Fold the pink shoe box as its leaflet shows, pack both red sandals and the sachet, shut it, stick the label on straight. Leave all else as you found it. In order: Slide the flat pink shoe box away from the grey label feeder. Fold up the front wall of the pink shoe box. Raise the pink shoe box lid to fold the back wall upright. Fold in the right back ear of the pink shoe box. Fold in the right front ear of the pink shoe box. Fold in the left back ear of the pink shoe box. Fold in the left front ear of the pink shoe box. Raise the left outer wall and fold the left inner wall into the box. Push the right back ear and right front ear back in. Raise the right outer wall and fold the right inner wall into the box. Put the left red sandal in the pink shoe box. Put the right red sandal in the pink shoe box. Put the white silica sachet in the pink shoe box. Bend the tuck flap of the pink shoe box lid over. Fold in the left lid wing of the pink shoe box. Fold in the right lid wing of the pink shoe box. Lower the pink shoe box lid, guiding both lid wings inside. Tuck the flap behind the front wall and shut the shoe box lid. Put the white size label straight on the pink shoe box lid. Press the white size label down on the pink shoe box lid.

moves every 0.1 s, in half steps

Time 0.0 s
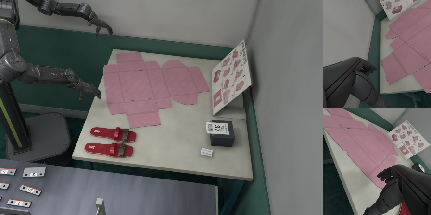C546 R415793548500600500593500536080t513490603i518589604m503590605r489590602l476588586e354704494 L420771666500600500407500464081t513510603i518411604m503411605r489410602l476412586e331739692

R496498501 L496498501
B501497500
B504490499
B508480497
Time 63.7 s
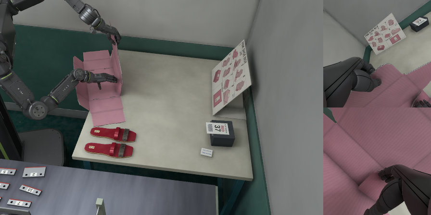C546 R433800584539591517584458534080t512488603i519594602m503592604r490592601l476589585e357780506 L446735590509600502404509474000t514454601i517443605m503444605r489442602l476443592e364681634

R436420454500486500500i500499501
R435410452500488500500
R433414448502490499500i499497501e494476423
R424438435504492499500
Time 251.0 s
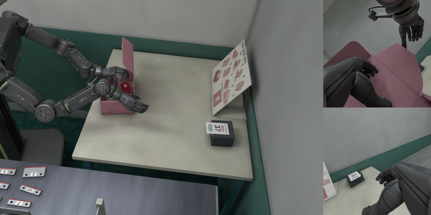C546 R488763511572557540553493416064t513501604i517578605m503578605r490578602l477576591e376770498 L461768554580560497442579521063t513499605i517423605m504423605r490422602l477421590e368767622

R497498503
R497498503
L499498503
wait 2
R494498513 L516498503500498500500e512480491
R488498524500498500500 L534498504e518464485
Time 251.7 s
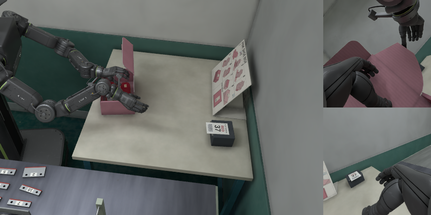C546 R488763511572557540553493416064t513501604i517578605m503578605r490578602l477576591e376771498 L462768554580560497442579521063t513499605i517423605m504423605r490422602l477421590e368767622

R469498531500492500500 L536496504e520460484
R449498530500484500500 L524496506e515470490
R433498527500474500500 Le509482496
R430498531500466500500t500498500 L501496504
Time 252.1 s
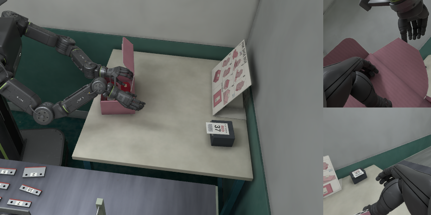C546 R482764516569557545559493419062t513503605i517578605m503578605r490578602l477576591e373774496 L467768554580560497442579520063t513499605i517423605m504423605r490423602l477421590e371762621

R441496535500458500500 L499498503
R455496538500452500500 Lr500498501
R466494541500448500500t499497499e485488454
R474496540500448500500 Lr499497500
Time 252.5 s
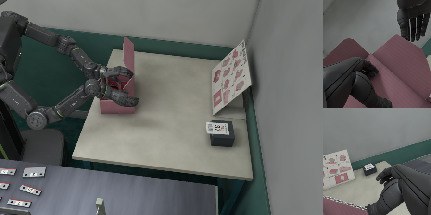C546 R474763522556557560576493435062t513503605i517578605m503578605r490578602l477576591e368776489 L467768555580560497442579520063t513499605i517423605m504423605r490423602l477421590e371761621

R478494538500448500500t499496499
R484496538500448500500
R488496541502446499500
R492496541502446499500t500496500 Lr500497500
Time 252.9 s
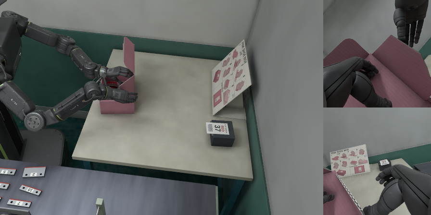C546 R471763528537558573591493459062t512503604i517578605m503578605r490578602l477576591e368772484 L467768555580560497442579520063t513499605i517423605m504423605r489423602l477421590e371761621

R495496543502446499500t500495500
R497496542500448500500 Lr500496500
R497496542500448500500
R497496544500448500500
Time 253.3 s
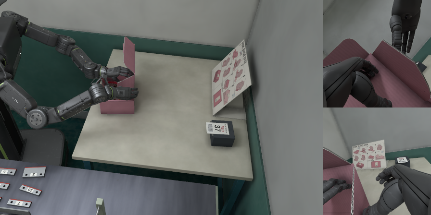C546 R470763535515557581599493486064t512501605i517578605m503578605r490578602l477577591e372768485 L467768555580560497442579520063t513499605i517423605m504423605r489423602l477421590e371761621

R496498546500448500500
R498498546500448500500t502497499
R497498548499448498500
R498496546499450498500
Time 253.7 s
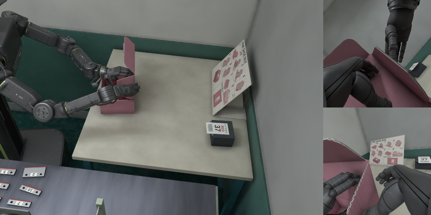C546 R470763541491557582599494515066t512499604i517578605m503578605r490578602l477577591e379762492 L467768555580560497442579520063t513499605i517423605m504423605r489422602l477421590e371761621

R496496536501464497500t502499500
Rt502500500
Rt502501501
Rt503502501
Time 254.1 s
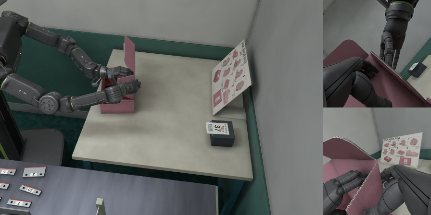C546 R469763545479557580595493530067t512498604i517578605m503578605r490578602l477577591e383757498 L467768555580560497442579520063t513499605i517423605m504423605r489421602l477421590e371761621

Ri501499500
R496496501498500501500t503502500i501498500 Lr500499500
Rt502503500
hold
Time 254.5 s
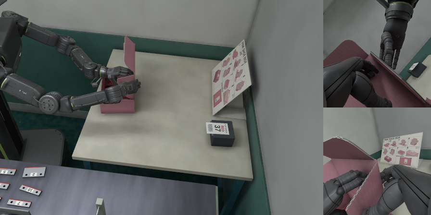C546 R469763545479557579595493530066t512499604i518578605m503578605r490578602l477578591e384756498 L467768555580560497442579520063t513499605i517423605m504423605r489421602l477421590e371761621

Lr501500500
Rt502503501i500497501
hold
R495498504 Lr500501500
R495498504t502503500 L496498501
Rt501507500i500496500m500498500r500496500l500497501
Rt501515501i500493501m500496500r500495500
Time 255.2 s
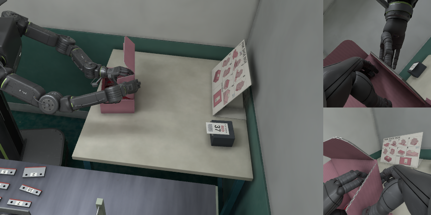C546 R469763545479557579595493530064t512501604i518578605m503577605r490577602l477577591e384756498 L467768555580560497442579521063t513499605i517423605m504423605r490422602l477421590e371761621

Rt501521500i500490501m500494500
Rt501512500i500493500m500497500
Rt501505499i500493500m500496500r500496500l499497500
Ri500493499m500495499r500493500l499495500 L499498503
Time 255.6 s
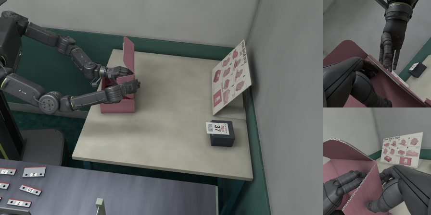C546 R469763545479557579595493530047t512514605i517575606m503573605r490572602l477572593e384756498 L466768554580560497442579520063t513499605i517423605m504423605r490423602l477421590e371761621

Rt501498500i500494500m500496500l500496499 Lr499499500
R497494493500510500500t501497500i500495500m500498500 L485498501e502496506
R500486478500524500500t501496500i500496500 L466500500e500502517
R503480467500538500500i500497500 L448500503e497508531
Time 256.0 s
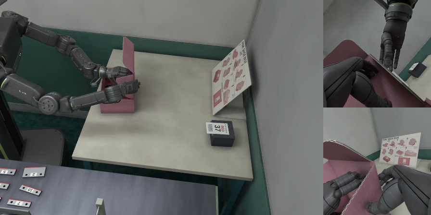C546 R470763544482557580596493527048t511510605i517572605m503571605r490566602l477567592e383758497 L465768554580560497442579520063t513499605i517423605m504423605r489422602l477421590e371761622

R503476463500544500500t501497500i500502500m500501500r500502500 L434498508499502503500
R503476467502540499500t501495500i500502500m500503500r500507500l500510499 L435494525495504504500
R502480476502530499500t502493500i500505500m500505500r500510500l500507500 L438490545490506508500
R499488485501518497500t502491500i500505500m500506500r500509500l500506499 L447488565488508513500
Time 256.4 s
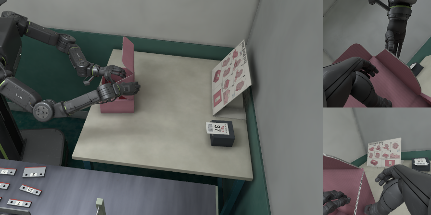C546 R471759538499557582600493505055t511505604i517574605m503574605r490573603l477576591e378762490 L455767557579561495441578520063t513499605i517423605m504423605r489422602l477421590e369764630

R498494494t503492500m500504500l500502499 L463490555489508511500
R497496499500504500500l500503499 L479492536
Rl500501500
hold
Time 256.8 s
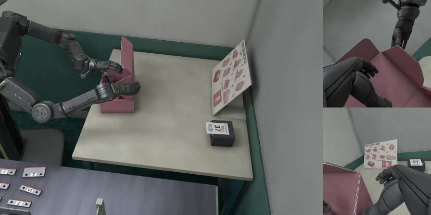C546 R471759538503557582600493501066t513498605i518578605m503578605r490578603l477578590e377762489 L451766563576564489438576518063t513499605i517423605m504423605r489422602l477421590e367765639

Rt502500500l500501500
hold
Rt501501500 L495498504
L488494524495504504500
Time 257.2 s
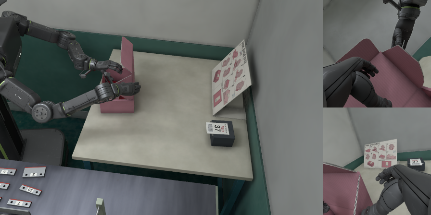C546 R471759537503557582600493501066t513499604i518578605m503578605r490578603l477578590e377762489 L451766563576564489438576518063t513499605i517423605m504423605r489422602l477421590e367765639

Rt501502500 L477488553491508510500
R497496503 L466482586483512517500
Rt500502500 L456480611480516520500e457480625
L448478624476518522500e446470636
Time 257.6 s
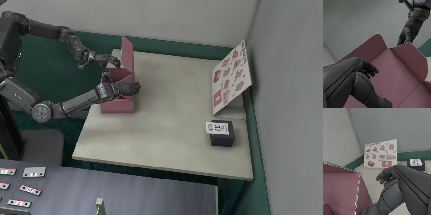C546 R471758537503557582600493501064t513500604i518578605m503578605r490578603l477578590e377762489 L446764575569569479433572516063t513499605i517423605m504423605r489422602l477421590e364764651

L445478627475520524500e435458640
Rt501502500 L446476629475520524500e425452635
L445476627475520524500e418442627
L452478621475518524500
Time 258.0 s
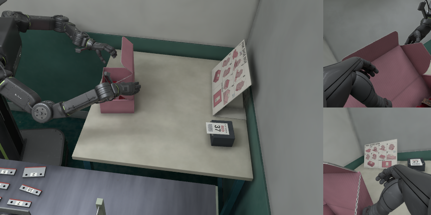C546 R471758538503557582600493501063t513502604i518578605m503578605r490578603l477578590e377762489 L437761594557573463426565515063t513499605i517423605m504423605r489422602l477421590e353758673

L460478609475514524500
Rt501500500 L477478598474508523500
L493476588472502523500
L510474582471494524500
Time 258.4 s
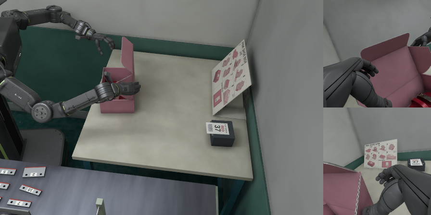C546 R471758538503557582600493501063t512502604i518578605m503578605r490578603l477578590e377762489 L434758609546574450418557510063t513499605i517423605m504423605r489422602l477421590e342749685

Rt501499500 L524470576467488525500
L537468569467482525500
L547468561466478528500
L550468554468476527500
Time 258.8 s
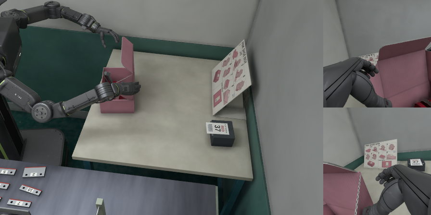C546 R471758538503557582600493501063t512502604i518578605m503578605r490578603l477578590e377762489 L439753620540570441411545492063t513499605i517423605m504423605r489422602l477421590e340743688

L551468551467474525500
Rt502499500 L551468549469474525500
L551470549469474525500e527482486
L553470549469474525500
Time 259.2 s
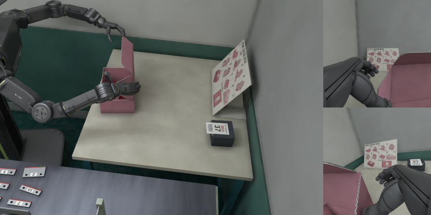C546 R471758538503557582600493501063t513502604i518578605m503578605r490578603l477578590e377762489 L448748627539565434408529473063t513499605i517423605m504423605r489422602l477421590e343741686

L553470549469474525500
Rt501499500 L557470545471476524500
L565474537474478521500
L580480519480484516500
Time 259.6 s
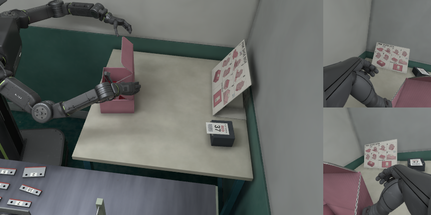C546 R471758538503557582600493501063t513501604i518578605m503578605r490578603l477578590e377762489 L457744634540559430410512459063t513499605i517423605m504423605r489422602l477421590e349738683

L592488501486490509500
L576492491
L546496491498496501500
Rt501499500
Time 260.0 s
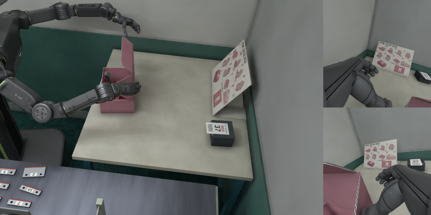C546 R472759538503557582600493501064t513501604i518578605m503578605r490578603l477578590e377762489 L469743633540557428411506456063t513499605i517423605m504423605r489422602l477421590e358737674

L502498499
hold
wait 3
R496498500 L497498499
L497498497
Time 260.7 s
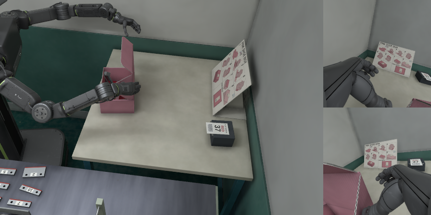C546 R471758538503557582600493501064t513501604i518578605m503578605r490578603l477578590e377762489 L469743633541557429411507455063t513499605i517423605m504423605r489422602l477421590e359737673

hold
hold
Rt500500501
hold
hold
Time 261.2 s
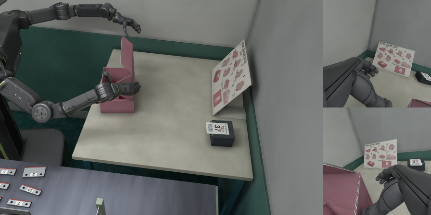C546 R471758537503557582600493501064t513501605i518578605m503578605r490578603l477578590e377762488 L469743633541557429411507455063t513499605i517423605m504423605r489422602l477421590e359737673

hold
L500530494500502500500
Rt500500499 L503560486e507522489
R498500501 L506584481500504500500
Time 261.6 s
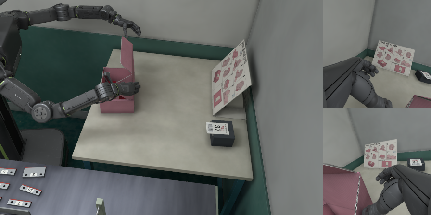C546 R471758537503557582600493501064t512501605i518578605m503578605r490578603l477578590e377762488 L470748632540557428411507456063t513499605i517423605m504423605r489422602l477421590e359738673

L503586475500506500500
L490566467500514500500
R496498501t501500500 L477544457500524500500
R491498505499502498500 L470520449500534500500
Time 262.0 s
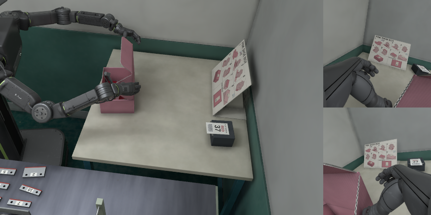C546 R471759538503557582600493501064t512501604i518578605m503578605r490578603l477578590e377762488 L469758627534557425407507463063t513498605i517423605m504423605r489422602l477421590e359743671

R486500509 L473508444500542500500
R485500516500498500500 L479500444500548500500
R486502525500490500500 L485500444500550500500
R489500534500476500500 L492498445500552500500t500502499
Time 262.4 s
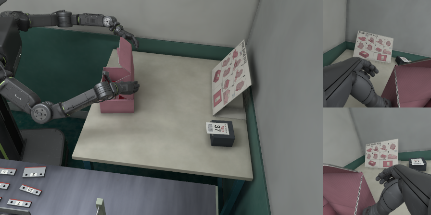C546 R470759540501557582600493503064t512501604i518578605m503578605r490578603l477578590e377763488 L465759618514558420401506487062t511497605i517423605m504423605r489422602l477421590e362746667

R490500540500464500500t502500500 L494498449499552498500
R485502540499458496500 L489500453500548494500t502503500
R475506537500460489500 L478506459500540489500
R458514524500472478500 L459516471503528480500
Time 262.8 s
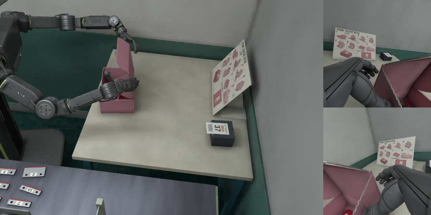C546 R467760546485558580596490524064t512501604i518578605m503578605r490578603l477578590e380761493 L463760611495557418401510512064t511500604i517423605m504423605r489422602l477421590e368746657

R440524512501486470500 L442524481503514469500t503501500
R430530503502494461500t502501500 L432532489502506461500e439566564
R429534499502498454500 L430534495501502452500t503501500e430572563
R435538497502498450500 L432540496502502450500t503501500e430574548
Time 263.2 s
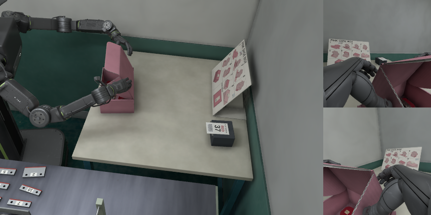C546 R458765546494559580591470529062t512502604i518578605m503578605r490578603l477578590e372771489 L454765609504559419406530517064t513499604i517423605m504423605r489422602l477421590e360755665

R440546495502498450500t502499501 L437546498502502450500
R444554493502496450500 L442556500505504451500
R448560492502496454500 L448560503504504454500
R461548493500496466500 L461548504504504466500
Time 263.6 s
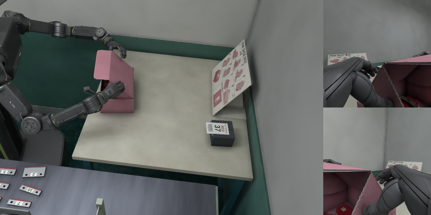C546 R450773545508558581580447530063t513502605i518578605m503578605r490578603l477579590e361782487 L446773609518558421417552520064t514499604i517423605m504423605r489422602l477421590e350767669

Lt501500500
Rt501498500
Rt501498499 Lt500501500
hold
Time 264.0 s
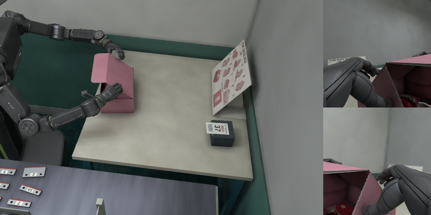C546 R448775545511558581576443531063t513502605i518578605m503578605r490578603l477579590e357785487 L444775610520558421420557521064t514499604i517423605m504423605r489422602l477421590e346772668

Rt501498499
Rt501498500
R500496500t501496500i500502500m500502500r500502500l500502499
R511482489t501495500 L497496497505504509500t500500501
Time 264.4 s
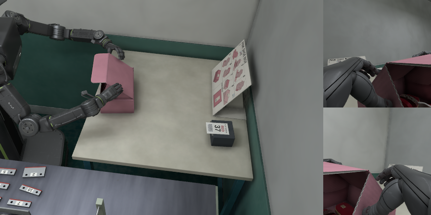C546 R448775545511558581576443531066t513500604i518579605m503579605r490579603l477579590e357785487 L444775610520558421420557521064t513499604i517423605m504423605r489422602l477421590e346772668

R522464474 L494492496513510518500
R517440470 L494486496517514528500
R501420474t501500500 L495484498521516533500t500501500
R479402484t499502500 L497482497520518537500
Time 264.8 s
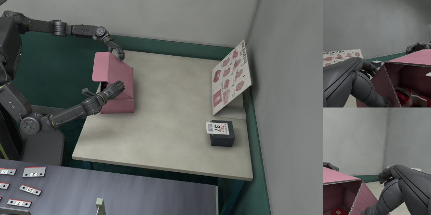C546 R451766541511558581576443531070t514497604i518579605m503579605r490580603l477578590e360782486 L443774609505567426415542532063t512498605i517423605m504423605r489422602l477421590e350765670

R463392493 L497480499521520539500
R455398506497500499500 L497480499518518536500
R456412521490502497500 L496482500516516530500
R460434547480504493500 L496486500512512521500t500500499
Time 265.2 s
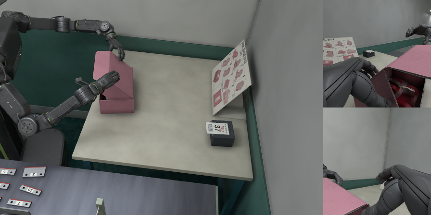C546 R445751542512560579576443532068t513499604i518579605m503579605r490580603l477579590e361777480 L443772609485572433413522543064t512499605i517422605m503422605r489422602l477421590e357757668

R464456569469506490500
R467476587462508489500 L497496499505504507500m500501501
R468488597456510487500
R470494601456510487500
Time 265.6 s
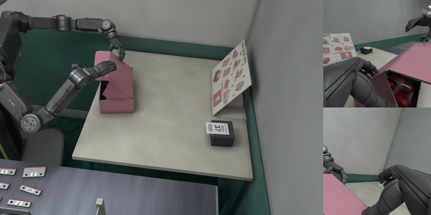C546 R440748555519574564574446540068t513499604i518579605m503579605r490580603l477579590e365773480 L443771609480573435413517546064t512499604i517422605m503422606r489422602l477421590e360754666

R470496603456510485500
R472498602454512485500
R473498604454512485500 Lm500502500
R473498604454512485500e562454568
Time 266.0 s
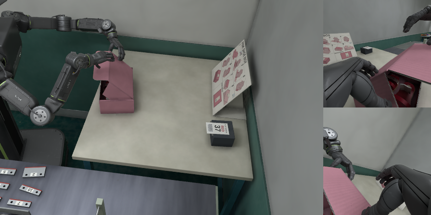C546 R436748570528586543573452548068t513499604i518579605m503579605r490580603l477579590e373769489 L443771609480573435413517546064t512499604i517422605m503422605r489422602l477421590e360754666

R474496600456510485500e562438562
R478496572468508489500e548442542 Lm500502500
R486496542480504493500 L496498500
hold
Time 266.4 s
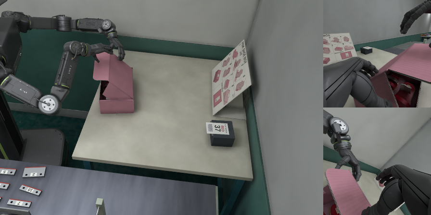C546 R434748581535590526573456553068t513499604i518579605m503579605r490580603l477579590e381761496 L443771609480573435413517546064t512499604i517422605m503422605r489422602l477421590e360754666

hold
Lm500503500
hold
R497502499
R494518496e493504488 L495498498500498500500
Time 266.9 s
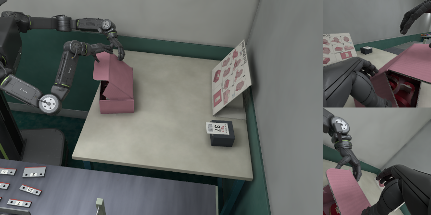C546 R434748581535590526573456553068t513499604i518579605m503579605r490580603l477579590e382760497 L443771609480573435413517546064t512499604i517422605m503422605r489422602l477421590e360754666

R492540495500498500500e485514478 L492498497
R492556495502498499500e478524476
R494564496503498497500
R499560496507498491500 Lm500503499
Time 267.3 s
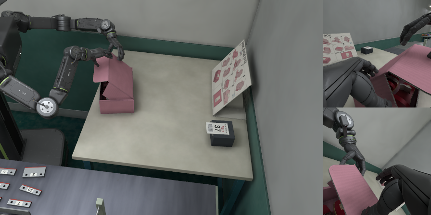C546 R433756581536590527572455554068t513499604i518579605m503579605r490580603l477579590e379763494 L442771609481573435413517545064t512499604i517422605m503423605r489422602l477421590e359754667

R502554495511500485500 L497500497
R506544493519500476500 Lm501500500
R506538493524500467500 L497500497502498499500m500498500
R507532491526500462500t499501501 L497502499
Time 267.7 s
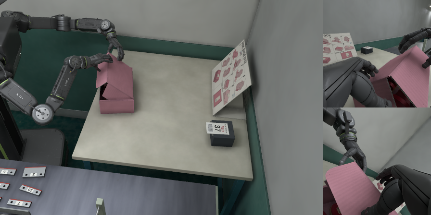C546 R434763580546581535565442549069t513497604i518580605m503579605r490580603l477579590e373770490 L442771609481574435412517545063t512499604i517422605m503423605r489422602l477421590e359754667

R507530491528500462500t499502501 L496502500506498500500m500499500
R505532492525500465500t498503501 L493506498508498499500
R506536493521500471500 L490508497513498500500
R503544497513500482500t498503500 L488514496519496499500
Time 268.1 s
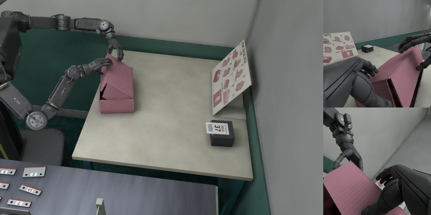C546 R435767579559567545554426540068t513499605i518580605m503579605r490580603l477579590e364780488 L441772608482577438412515545064t512499604i517422605m504423605r489422602l477421590e358754668

R502552499502500495500 L486518497527496498500
R496554500500500500500 L485522493533496496500e497474516
R489554500500500500500 L483524494535496497500e500474513
R484552497506500493500 L485526493535496497500e502474510
